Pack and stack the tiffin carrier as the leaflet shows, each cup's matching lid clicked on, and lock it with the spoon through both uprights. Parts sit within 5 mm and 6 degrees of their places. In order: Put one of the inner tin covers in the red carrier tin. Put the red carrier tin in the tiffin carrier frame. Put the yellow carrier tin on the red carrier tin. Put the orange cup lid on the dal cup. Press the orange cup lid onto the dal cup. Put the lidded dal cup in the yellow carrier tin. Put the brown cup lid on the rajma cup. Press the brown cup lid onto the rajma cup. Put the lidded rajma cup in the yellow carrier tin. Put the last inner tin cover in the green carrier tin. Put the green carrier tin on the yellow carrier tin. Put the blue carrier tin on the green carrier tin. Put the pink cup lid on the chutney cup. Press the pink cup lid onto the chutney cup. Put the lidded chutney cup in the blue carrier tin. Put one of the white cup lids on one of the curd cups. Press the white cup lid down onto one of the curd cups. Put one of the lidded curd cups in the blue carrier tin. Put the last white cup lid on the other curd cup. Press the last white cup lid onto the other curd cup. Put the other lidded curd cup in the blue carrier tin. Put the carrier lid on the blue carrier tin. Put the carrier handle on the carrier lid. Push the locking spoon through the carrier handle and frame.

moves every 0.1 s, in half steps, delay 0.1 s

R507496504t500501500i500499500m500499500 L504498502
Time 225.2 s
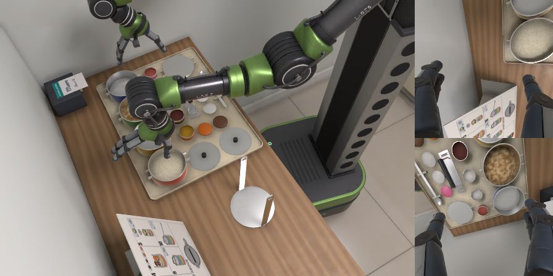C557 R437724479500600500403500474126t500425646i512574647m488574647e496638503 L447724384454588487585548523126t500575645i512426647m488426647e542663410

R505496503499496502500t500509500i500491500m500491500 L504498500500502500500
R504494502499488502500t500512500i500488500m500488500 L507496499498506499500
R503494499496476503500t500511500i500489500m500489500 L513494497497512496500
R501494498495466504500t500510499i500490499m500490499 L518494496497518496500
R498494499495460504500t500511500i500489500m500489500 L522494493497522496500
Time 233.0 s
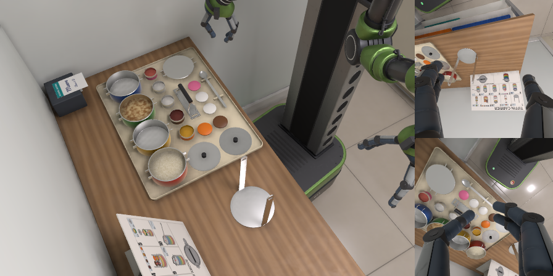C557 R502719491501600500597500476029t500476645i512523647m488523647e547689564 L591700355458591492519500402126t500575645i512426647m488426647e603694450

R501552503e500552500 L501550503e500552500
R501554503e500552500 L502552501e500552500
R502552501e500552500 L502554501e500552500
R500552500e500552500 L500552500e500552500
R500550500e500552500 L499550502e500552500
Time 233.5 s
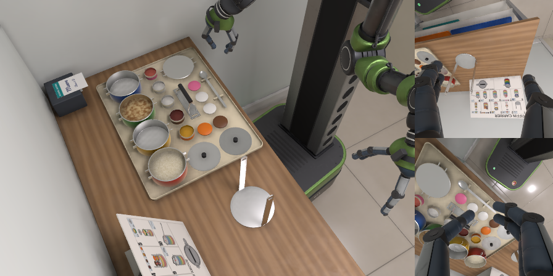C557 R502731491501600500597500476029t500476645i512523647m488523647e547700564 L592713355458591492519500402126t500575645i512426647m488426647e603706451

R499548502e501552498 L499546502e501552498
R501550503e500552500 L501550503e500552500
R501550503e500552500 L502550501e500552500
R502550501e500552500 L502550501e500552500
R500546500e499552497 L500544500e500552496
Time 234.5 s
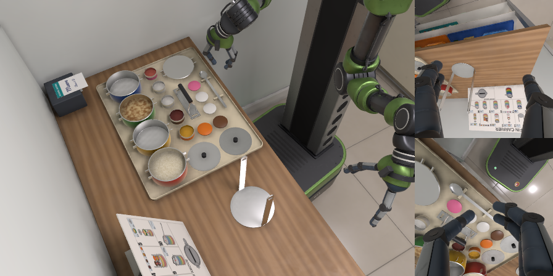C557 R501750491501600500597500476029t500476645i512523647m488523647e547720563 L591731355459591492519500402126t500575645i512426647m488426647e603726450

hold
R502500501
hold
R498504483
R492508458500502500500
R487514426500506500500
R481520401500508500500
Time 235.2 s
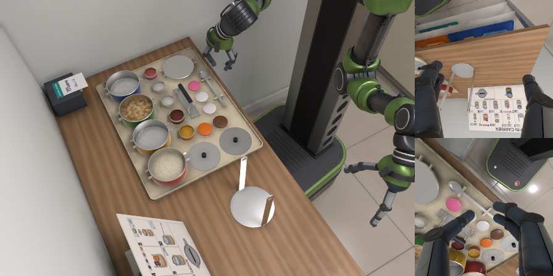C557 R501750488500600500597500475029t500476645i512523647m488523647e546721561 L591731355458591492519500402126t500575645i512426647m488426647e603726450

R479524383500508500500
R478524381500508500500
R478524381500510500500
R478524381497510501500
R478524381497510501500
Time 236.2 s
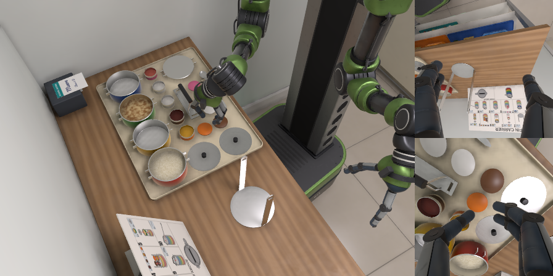C557 R490761437501600501592500462029t500476645i512523647m488523647e529724511 L591731355459591492519500402126t500575645i512426647m488426647e603726450

R481518393497508501500
R483516410497506501500
R488510440
R493504470
hold
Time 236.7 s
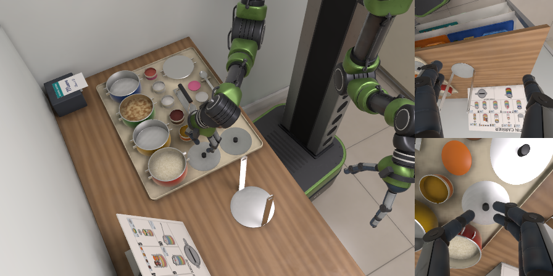C557 R486765414500600500590500457029t500476645i512523647m488523647e524715490 L591731355458591492519500402126t500575645i512426647m488426647e603726450

hold
R501498503
hold
R501510503
R499530502
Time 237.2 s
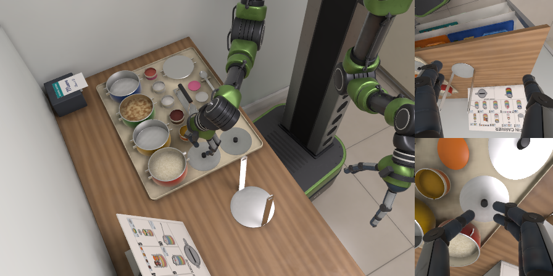C557 R486765414500600500590500457029t500476645i512523647m488523647e524715490 L591731355458591492519500402126t500575645i512426647m488426647e603726450

R500544504
R500546504
R500542504
R499540502
R499530502
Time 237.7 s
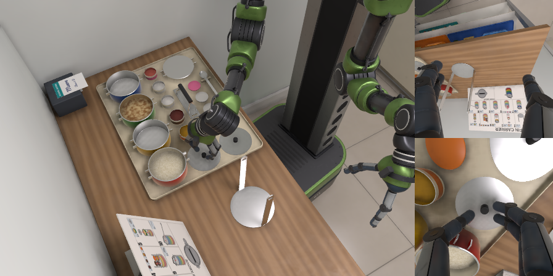C557 R486773414500600500590500457029t500476645i512523647m488523647e524715490 L591731355458591492519500402126t500575645i512426647m488426647e603726450

hold
R501508503
hold
hold
R500504504t500500501
R500500504t500503501i500497501m500497501
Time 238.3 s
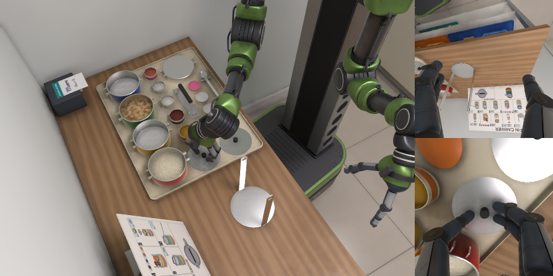C557 R485776414500600500590500457029t500476645i512522646m488522646e524715489 L592731355458591492519500402126t500575645i512426647m488426647e603726450

R500498504t500504500i500496500m500496500
Rt500505500i500495500m500495500
Rt500505500i500494500m500494500
Rt500505500i500495500m500495500
Rt500505500i500495500m500495500
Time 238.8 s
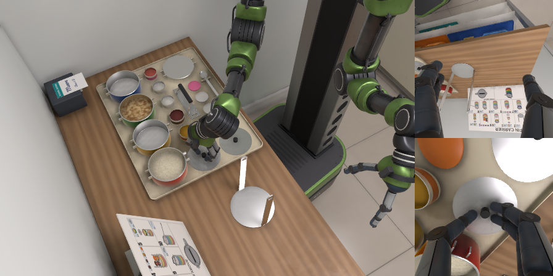C557 R485776414500600500590500457019t500481646i512517647m488517647e524715490 L591731355458591492519500402126t500575645i512426647m488426647e603726450

Rt500505500i500495500m500494500
Rt500505500i500495500m500495500
Rt500505500i500495500m500495500
Rt500501500i500495500m500499500
Ri500494500
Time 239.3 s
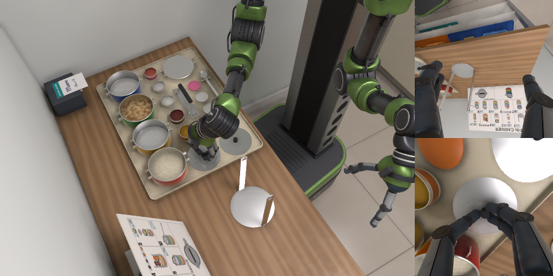C557 R485776414500600500590500457007t500487646i512510647m488512647e524715490 L591731355458591492519500402126t500575645i512426647m488426647e603726450

Rt500504499i500498499m500496499
Rt500508497i500496498m500493498
Rt500512495i500494497m500490496
Ri500494497m500491496
R501494503
R501486503
R502472501
R501464503m500490496
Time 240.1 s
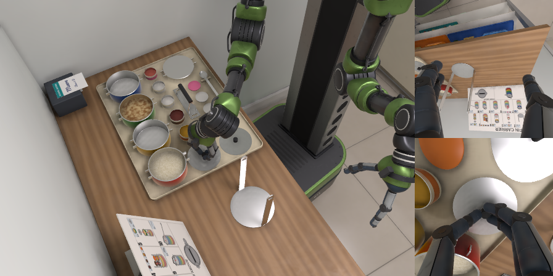C557 R486775414500600500590500457004t500488645i512508646m488511647e524715490 L591731355458591492519500402126t500575645i512426647m488426647e603726450

R499470502
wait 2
R501498503
hold
R502496505
R510490516
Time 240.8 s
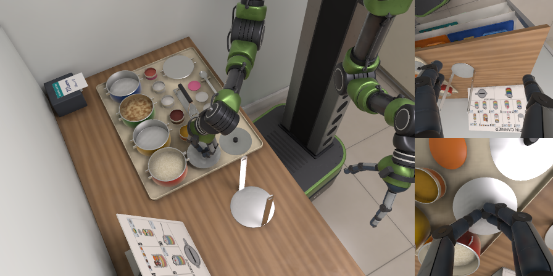C557 R486771414500600500590500457004t500488645i512508646m488511647e524715490 L591731355458591492519500402126t500575645i512426647m488426647e603726450

R515482528
R513466527
R502452517500502500500
R483444498
R460448482
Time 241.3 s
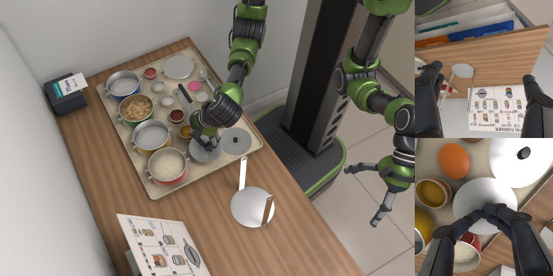C557 R487766418500600499590500456004t500488645i512508646m488511647e525717494 L591731355458591492519500402126t500575645i512426647m488426647e603726450

R433456463
R411468450
R395484442
R392500440
R401512447
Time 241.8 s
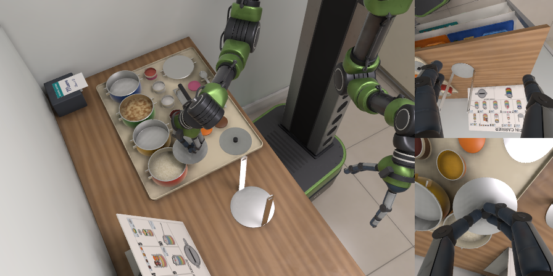C557 R470758408500600500590500456004t500488645i512508646m488511647e515707479 L591731355458591492519500402126t500575645i512426647m488426647e603726450

R418518458
R449514476
R478506491
hold
hold
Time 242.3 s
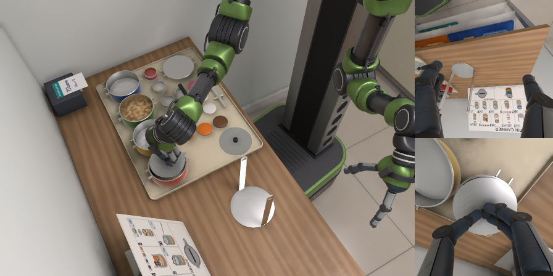C557 R457761401500600500590500456004t500488645i512508646m488511647e508699472 L591731355459591492519500402126t500575645i512426647m488426647e603726450

hold
R499514502
R497528501
R499534502
R499532502
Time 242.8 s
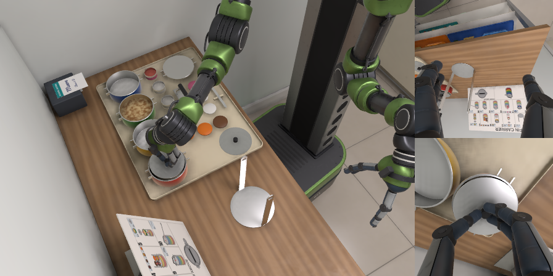C557 R457763401500600500590500456004t500488645i512508646m488511647e508698472 L591731355458591492519500402126t500575645i512426647m488426647e603726450

R501530503
R501526503
R501518503
hold
hold
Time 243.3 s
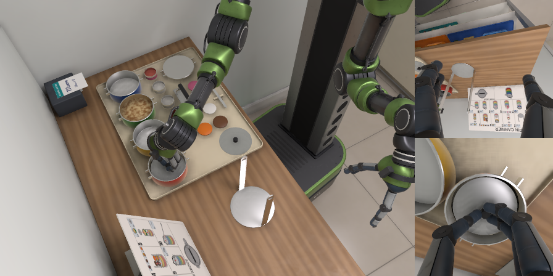C557 R456769401500600500590500456004t500488645i512508646m488511647e507697471 L591731355458591492519500402126t500575645i512426647m488426647e603726450

hold
Rt500508497i500496498m500492497
Rt500503499i500499499m500497499
Rt500499500i500501500m500501500
Rt500498500i500502500m500502500
Rt500496500i500503500m500504500
Rt500495500i500505500m500505500
Rt500492500i500510500m500508500
Rt500491500i500510500m500508500
Rt500492500i500506500m500507500
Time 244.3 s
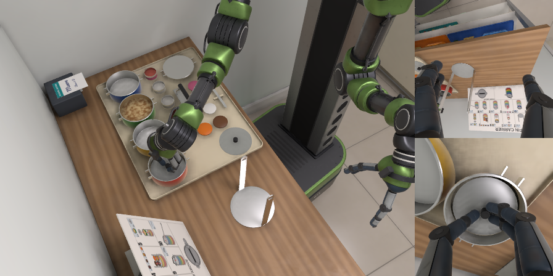C557 R456770401500600500590500456017t500482645i512515646m488516646e507697471 L591731355458591492519500402126t500575645i512426647m488426647e603726450

Rt500494501i500502501m500505501
R501496503t500499501m500502501
R501476503t500505499i500497499m500497499
R501454503t500514496i500491497m500490497
R502438501500498500500t500520492i500486494m500484494
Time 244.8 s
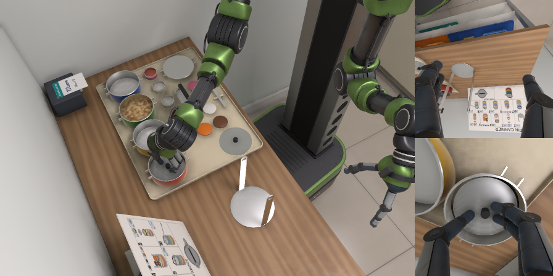C557 R457769401500600500590500456026t500477645i512519647m488521647e508697471 L591731355458591492519500402126t500575645i512426647m488426647e603726450

R504440502t500514494i500489496m500488496
R504460502t500492504i500507503m500506503
hold
R501494503t500487506i500511504
hold
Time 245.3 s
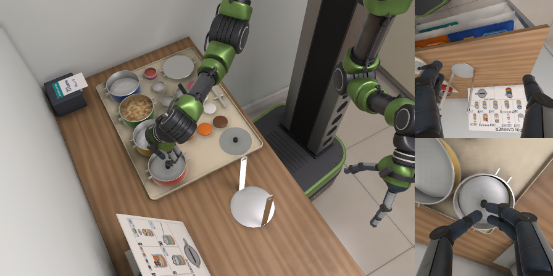C557 R457759401500600500590500457012t500485644i512514645m488515646e508699472 L591731355458591492519500402126t500575645i512426647m488426647e603726450

hold
R501498503t500495500i500505500m500505500
Rt500487500i500513500m500513500
Rt500480500i500521500m500521500
Rt500475500i500526500m500525500
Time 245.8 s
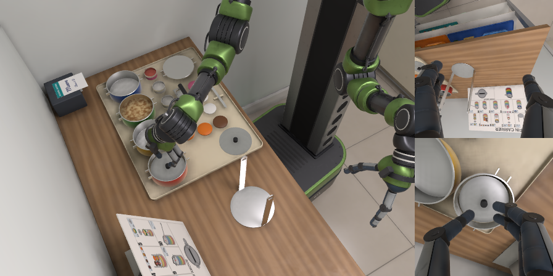C557 R457759400500600500590500457035t500473646i512525647m488526647e508699472 L591731355458591492519500402126t500575645i512426647m488426647e603726450

Rt500473500i500528500m500528500
Rt500473499i500528499m500526499
Rt500471499i500528499m500529499
Rt500480499i500517500m500520499
Rt500489500
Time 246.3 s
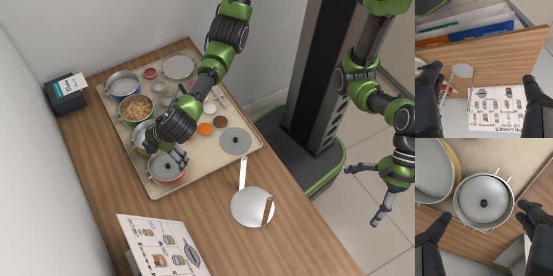C557 R457759400500600500590500457124t500429646i512570647m488570647e508699472 L591731355458591492519500402126t500575645i512426647m488426647e603726450

Rt500496500i500504500m500504500
R501506503
R501524503
R499542502i500501500
R499552502
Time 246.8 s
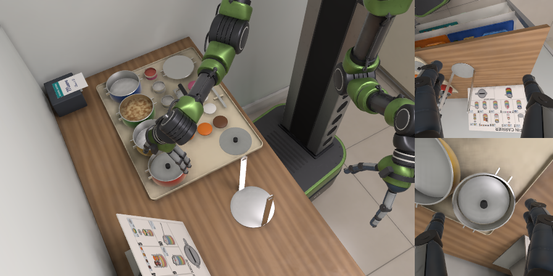C557 R457761400500600500590500457126t500424646i512574647m488574647e508698472 L591731355458591492519500402126t500575645i512426647m488426647e603726450

R500546504
R500528504
hold
hold
R501498503t500505500i500495500m500495500
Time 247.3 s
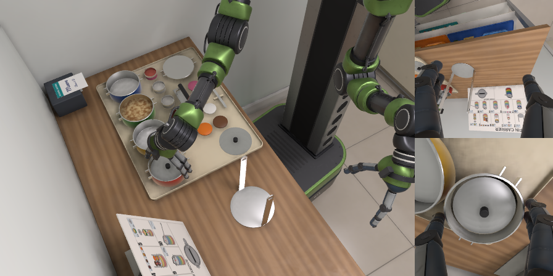C557 R457768400500600500590500457126t500425646i512574647m488574647e508697471 L591731355458591492519500402126t500575645i512426647m488426647e603726450

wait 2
Rt500504499i500496499m500497499
Rt500499500i500496500m500496500
Ri500500499m500496500
Rt500505502i500497501m500497501
Rt500513503i500494502m500495502
Rt500518504i500489503m500491503
Rt500515503i500489503m500490503
R501496503i500487503m500487503
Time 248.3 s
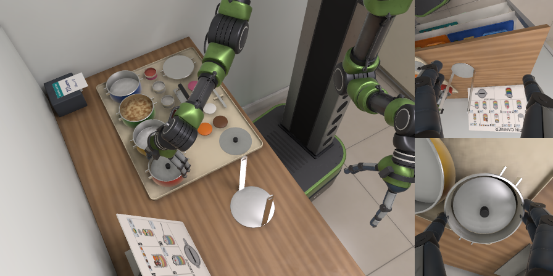C557 R457768400500600500590500457119t500432646i512568646m488568647e508697471 L591731355458591492519500402126t500575645i512426647m488426647e603726450

R501494503
R501486503
R501476503i500487503
R501464503
R501456503
R501454503
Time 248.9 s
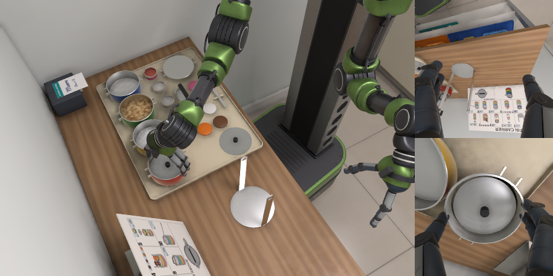C557 R457765400500600500590500457118t500432646i512567647m488568647e508698471 L591731355458591492519500402126t500575645i512426647m488426647e603726450

R501468503
R501482503
hold
hold
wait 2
R514474491500490500500
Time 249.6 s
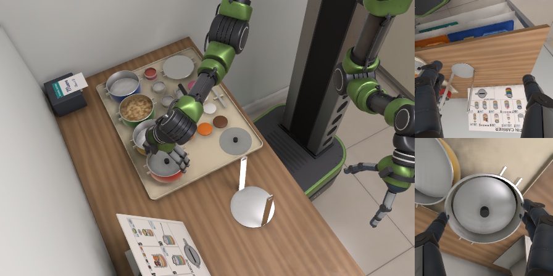C557 R457760400500600500590500457118t500432646i512567647m488568647e508699472 L591731355458591492519500402126t500575645i512426647m488426647e603726450

R529450479500478500500
R544426467500466500500
R554414460500458500500
R556408457498456499500
R559406456498454499500
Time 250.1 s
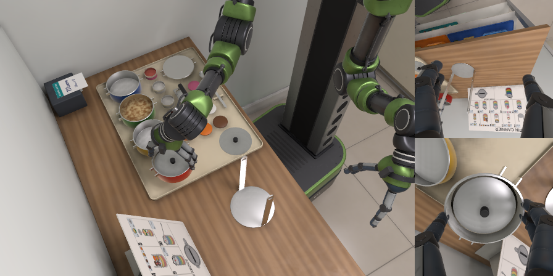C557 R466746393500600500598500480118t500432646i512567647m488568647e513699470 L591731355458591492519500402126t500575645i512426647m488426647e603726450

R558410458500456500500
R558412458500454500500
R558416458500456500500
R558418458500454500500
R559424460500454500500
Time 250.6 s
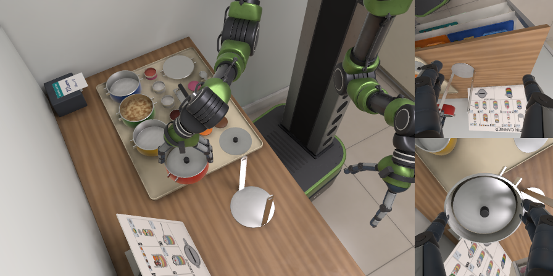C557 R477729384500600500599500510118t500432646i512567647m488567647e516696467 L591731355458591492519500402126t500575645i512426647m488426647e603726450

R559428463498454499500
R561434464498456499500
R562438467498456499500
R566446469500456500500
R567452471500456500500
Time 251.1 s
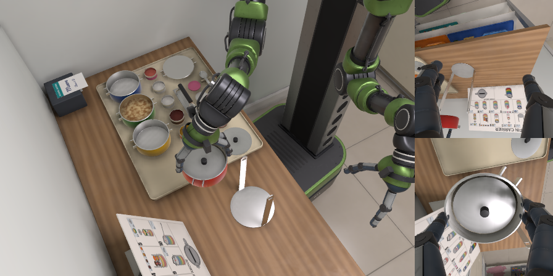C557 R490715375500600500590500544118t500432646i512567647m488568647e521692462 L591731355458591492519500402126t500575645i512426647m488426647e603726450

R571462476500454500500
R571470480498454499500
R575482485498454499500
R578492488498456499500
R584502494500456500500
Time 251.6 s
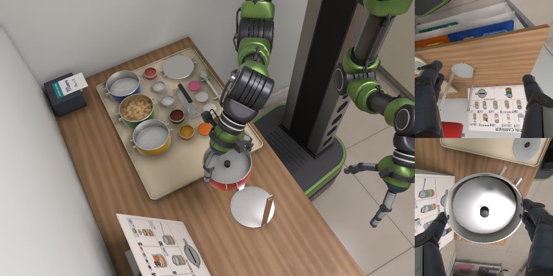C557 R505709369500600500570500572118t500432646i512567647m488567647e526690459 L591731355458591492519500402126t500575645i512426647m488426647e603726450

R587512497500456500500
R580518503500460500500
R567522505498468499500
R542514506
R520506506499492497500
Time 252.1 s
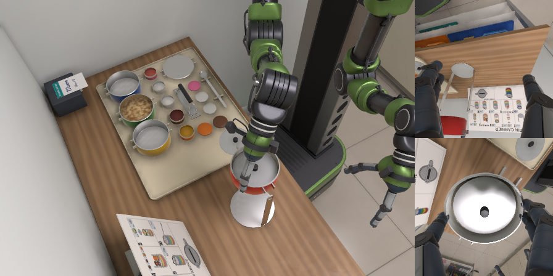C557 R522712368499600500546500589118t500432646i512567647m488567647e533693461 L592731355458591492519500402126t500575645i512426647m488426647e603726450

hold
hold
R499496502500500500500
hold
hold
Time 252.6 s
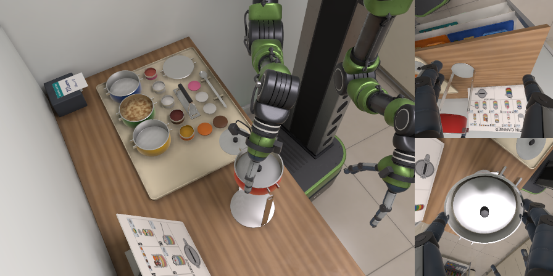C557 R524713368500600500544500590118t500432646i512567647m488567647e534694462 L591731355458591492519500402126t500575645i512426647m488426647e603726450

hold
R500496504
R500504504
R500520504
R502538505
R502552505
